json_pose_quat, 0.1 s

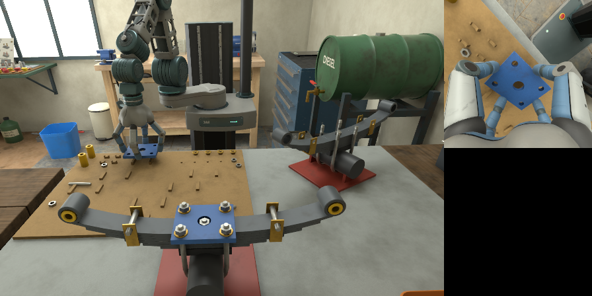R 384 -232 58, 0 0 -100, 0 100 0, 101, tips 0 -60 157, 52 0 157, 0 60 158, -49 0 157. Base. Camera 1216 36 487, -89 1 -46, 2 100 -2
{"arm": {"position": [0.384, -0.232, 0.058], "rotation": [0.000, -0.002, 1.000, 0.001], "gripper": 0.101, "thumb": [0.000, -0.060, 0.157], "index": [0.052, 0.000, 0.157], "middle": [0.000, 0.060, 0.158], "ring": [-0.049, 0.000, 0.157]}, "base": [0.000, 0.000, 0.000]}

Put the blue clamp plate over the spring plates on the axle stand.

{"arm": {"position": [0.385, -0.229, 0.060], "gripper": 0.086, "thumb": [0.000, -0.034, 0.152], "index": [0.012, 0.000, 0.143], "middle": [0.000, 0.019, 0.148], "ring": [-0.010, 0.000, 0.143]}}
